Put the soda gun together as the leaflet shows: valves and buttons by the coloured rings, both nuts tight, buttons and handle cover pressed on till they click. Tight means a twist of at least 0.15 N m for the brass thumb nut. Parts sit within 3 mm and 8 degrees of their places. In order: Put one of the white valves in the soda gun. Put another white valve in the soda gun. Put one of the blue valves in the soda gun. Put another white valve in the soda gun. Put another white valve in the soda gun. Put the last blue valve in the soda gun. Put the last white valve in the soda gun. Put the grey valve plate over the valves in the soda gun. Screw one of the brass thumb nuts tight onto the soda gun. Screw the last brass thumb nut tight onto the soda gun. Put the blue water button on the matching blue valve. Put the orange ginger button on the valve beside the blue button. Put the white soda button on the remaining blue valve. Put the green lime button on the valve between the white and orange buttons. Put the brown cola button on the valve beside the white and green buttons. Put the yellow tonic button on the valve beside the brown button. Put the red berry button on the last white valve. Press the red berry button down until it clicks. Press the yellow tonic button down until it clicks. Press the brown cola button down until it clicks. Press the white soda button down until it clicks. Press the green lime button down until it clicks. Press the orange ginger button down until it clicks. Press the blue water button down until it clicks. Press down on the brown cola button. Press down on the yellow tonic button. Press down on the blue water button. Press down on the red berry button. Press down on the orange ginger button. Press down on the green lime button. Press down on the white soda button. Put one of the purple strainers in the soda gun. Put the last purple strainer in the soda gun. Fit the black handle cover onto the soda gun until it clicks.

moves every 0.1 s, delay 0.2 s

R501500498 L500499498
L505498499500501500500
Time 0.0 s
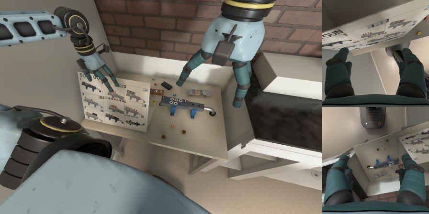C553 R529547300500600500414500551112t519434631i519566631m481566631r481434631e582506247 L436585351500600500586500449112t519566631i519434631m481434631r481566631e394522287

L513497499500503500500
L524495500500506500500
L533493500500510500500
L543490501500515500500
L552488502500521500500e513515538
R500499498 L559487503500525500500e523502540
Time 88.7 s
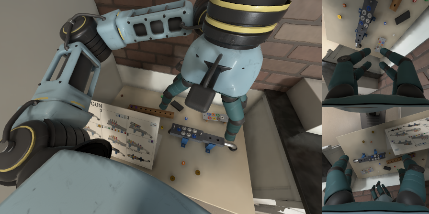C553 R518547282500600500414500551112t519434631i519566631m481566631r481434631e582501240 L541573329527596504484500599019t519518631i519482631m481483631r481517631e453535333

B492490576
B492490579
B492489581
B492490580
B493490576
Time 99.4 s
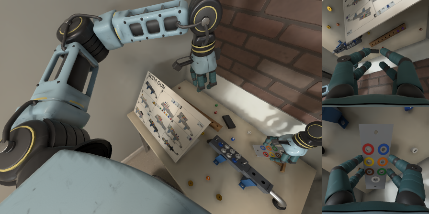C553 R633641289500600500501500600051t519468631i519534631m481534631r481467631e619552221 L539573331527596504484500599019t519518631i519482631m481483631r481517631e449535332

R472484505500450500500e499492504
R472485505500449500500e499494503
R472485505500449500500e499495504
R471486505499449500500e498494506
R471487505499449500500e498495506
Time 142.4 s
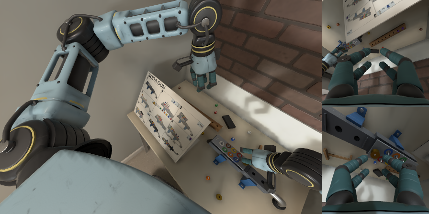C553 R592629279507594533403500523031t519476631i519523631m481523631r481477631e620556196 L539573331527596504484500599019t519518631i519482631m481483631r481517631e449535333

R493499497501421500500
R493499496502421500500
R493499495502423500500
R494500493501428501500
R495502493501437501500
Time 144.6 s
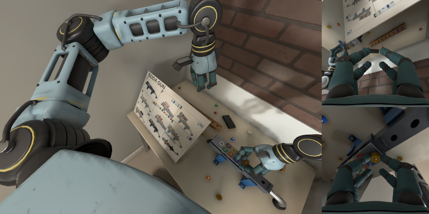C553 R587632276465594501497500400019t519482631i519517631m481516631r481484631e621554204 L539573331527596504484500599019t519518631i519482631m481483631r481517631e449535332

R502499505500556499500t500510496i500483493m500490496r500510496
R503499505500564500500t500510497r500506498
R504499505500569500500m500495498
R505499504501572501500e498499487
R506499503501573500500
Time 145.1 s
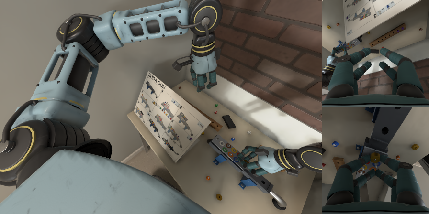C553 R588632278472594519443500418016t519483630i519516631m481506627r481494627e621555197 L539573331527596504484500599019t519518631i519482631m481483631r481517631e449535332

R506499501501573501500
R507499500501573501500
R507499499501573501500t500509497i500484494m500496498r500504498
R507499497500573500500
R506499496500574500500t500508497i500485495m500497499r500503499e502507537
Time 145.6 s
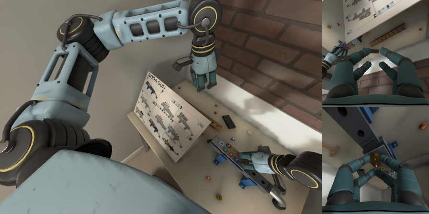C553 R591632279500594534400500499016t518484630i519516631m481506627r481494627e620555194 L539573331527596504484500599019t519518631i519482631m481483631r481517631e449535332

R505499494500574500500e501506540
R504499493501574499500i500485495r500502499e499506542
R503499492500573499500t500507498i500486495m500498499e497507541
R501499492500573499500r500502499e495509539
R500499492500573500500t500506498i500487495r500501499e494509534
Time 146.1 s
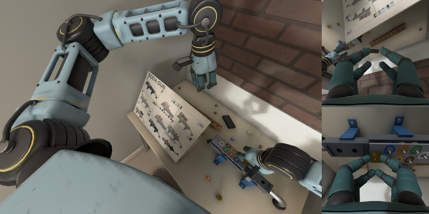C553 R595632278527594519444500583016t518484630i519516631m481507627r481494628e621558207 L539573331527596504484500599019t519518631i519482631m481483631r481517631e449535332

R498499491500573500500m500499500r500501500e494509528
R497499491500573500500i499488496r500501500
R495499492500573499500t501506498i499489496m500500501r500501500
R494499493500573499500i499489496r500501500
R493500494500573500500t500505498i499489496r500500499
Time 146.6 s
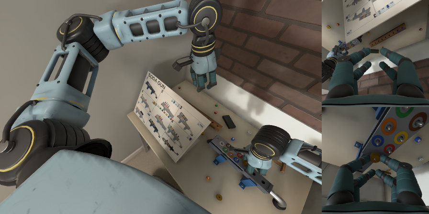C553 R595632274531594487537500593017t518483631i519516631m481507628r481493628e619561219 L539573331527596504484500599019t519518631i519482631m481483631r481517631e449535332

R492499495500573500500i499489496m500500499r500499500e499507499
R492499497500572500500i499490496e500504496
R491499498499572500500e501504492
R491499500499572500500t500507498i499487495m500498499r500503499e503502485
R491499501500572500500t500509497i499484494m500495498r500505498
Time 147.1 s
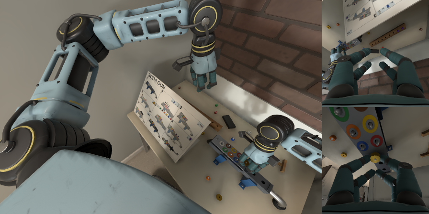C553 R592632272507594467598500521017t518483630i519516631m481508628r481492628e618565221 L539573331527596504484500599019t519518631i519482631m481483631r481517631e449535332

R492499502500570500500i499483493m500494497r500506497
R493499503500566500500i499483494m500495498r500505498
R495499504500557500500i499485494m500497498r500503498
R496499503500546500500
R497499502500530500500t500507498i499486495m500498500r500502500
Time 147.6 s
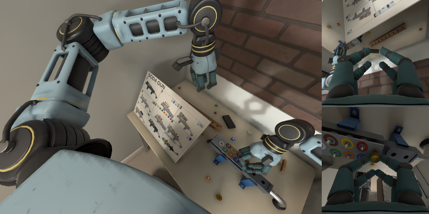C553 R589632272477594475574500433016t518484630i519516631m481506627r481494627e619565213 L539573331527596504484500599019t519518631i519482631m481483631r481517631e449535332

Ri499486495
R498499500500507500500i499486494m500497499r500503499
Ri499487495m500498499r500502499
Rt501507498i499488496m500499500r500501500
Rt501506498i499489496m500501500r500499500
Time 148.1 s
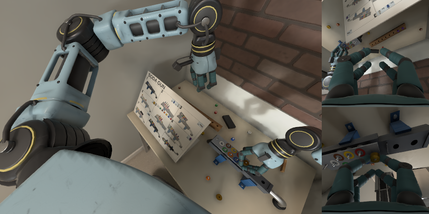C553 R588632274469594486540500408016t518483631i519516631m481507628r481493628e619565207 L539573331527596504484500599019t519518631i519482631m481483631r481517631e449535332

Rt500504499i499492498
R499498499t500501500i500497499m500499500r500501500
R499496499500497500500t499499500i500501500m500501500r500499500
R500491498500485500500t500497500i500503500m500503500r500497500
R501486497500470500500t500495500i500505500m500505500r500495500
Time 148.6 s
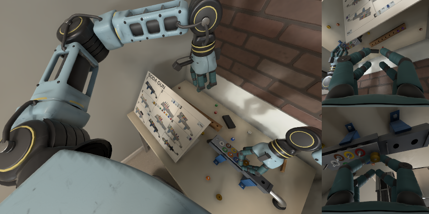C553 R588632274469594487539500408018t519483631i519516631m481508628r481492628e619565207 L539573331527596504484500599019t519518631i519482631m481483631r481517631e449535332

R502487496500452500500t500494500i500506500m500511502r500489502e499496522
R504491495500439500500t500497500m500511502r500489502e497497529
R505496495500430500500m500510502r500491502e496497530
R506498496500425500500r500494502e496497527
R507499498500422499500m500504501r500496501
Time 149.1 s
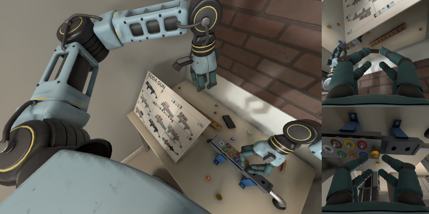C553 R589629273477594476573500432030t519476631i519522632m481516629r481484629e619564213 L539573331527596504484500599019t519518631i519482631m481483631r481517631e449535332

R507499499500421499500
R507499501500421499500
R506500502500421500500e499493507
R506500504499421500500
R505500506500421500500
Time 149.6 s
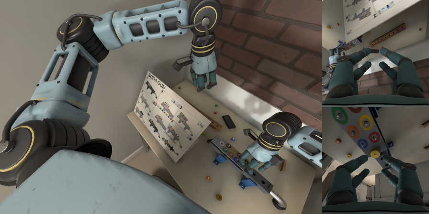C553 R592628271506594467599500517031t519477631i519524632m481522631r481477631e618563220 L539573331527596504484500599019t519518631i519482631m481483631r481517631e449535332

R504499506500421499500
R502499507500421499500e505491479
R500499507500421499500e506488472
R498499507500421500500
R496500507500421500500
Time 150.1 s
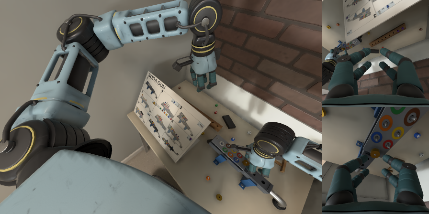C553 R595629274533594493523500597031t519477631i519524632m481523631r481477631e619560217 L539573331527596504484500599019t519518631i519482631m481483631r481517631e449535332

R495500506500421500500
R493500505500421499500
R492499504501421499500
R491499502501420499500
R491499501501421500500
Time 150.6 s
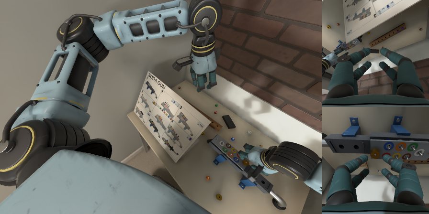C553 R594629278522594525427500568031t519477631i519524632m481523631r481477631e621557202 L539573331527596504484500599019t519518631i519482631m481483631r481517631e449535332

R492499500501421500500e499492485
R492499498501421500500
R493499497502423500500
R493499496502427500500
R494502496501436501500
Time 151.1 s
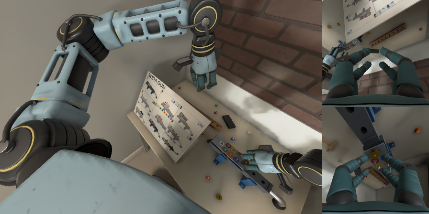C553 R591629279493594532402500479031t519477631i519524632m481523631r481477631e620555193 L539573331527596504484500599019t519518631i519482631m481483631r481517631e449535333

R495505496501448500500
R496508497501466500500
R497509497
R498507498500493500500
hold
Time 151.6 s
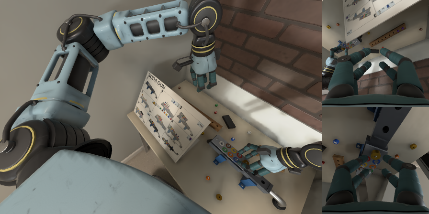C553 R588630277469594515457500410031t519477631i519524632m481523631r481477631e620555198 L539573331527596504484500599019t519518631i519482631m481483631r481517631e449535332

hold
hold
hold
Rt500505500i500494499m500496500r500505500
R499500499
Rt500505500i500494499m500496500
